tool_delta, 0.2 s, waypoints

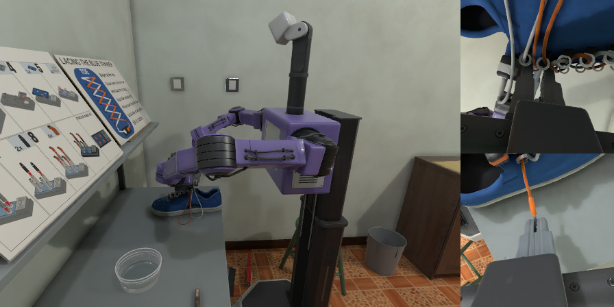R -146 477 1038, -5 94 -34, -99 -1 12, 2. L -162 454 947, 23 58 78, -97 16 16, 12. Base. Camera 567, 1 31 95, 100 -2 0

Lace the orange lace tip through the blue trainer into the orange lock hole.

R487508466500500500498 L500500501500501499501 B500500499
